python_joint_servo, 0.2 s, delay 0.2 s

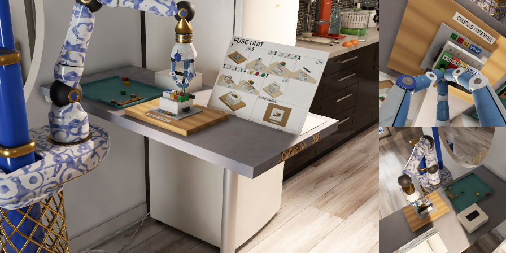R joints 1 15 -50 94 11 77 -143, 368 -282 139, -1 0 -100, 0 100 0, 5, tips 0 -9 146, 9 5 147, -10 5 147. Torso joints 530. Base. Camera -803 -1394 614, 68 63 -37, 68 -73 1
arm.servo_j([0.017, 0.255, -0.872, 1.640, 0.195, 1.343, -2.491])
arm.gripper.move(0.005)
arm.move_thumb(0.000, -0.009, 0.146)
arm.move_index(0.009, 0.005, 0.147)
arm.move_middle(-0.010, 0.005, 0.147)
torso.move(0.530)
base.move(0.000, 0.000, 0.000)

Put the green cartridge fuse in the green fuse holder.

arm.servo_j([0.045, 0.279, -0.865, 1.627, 0.223, 1.361, -2.516])
arm.gripper.move(0.000)
arm.move_thumb(0.000, -0.006, 0.145)
arm.move_index(0.005, 0.003, 0.144)
arm.move_middle(-0.005, 0.003, 0.144)
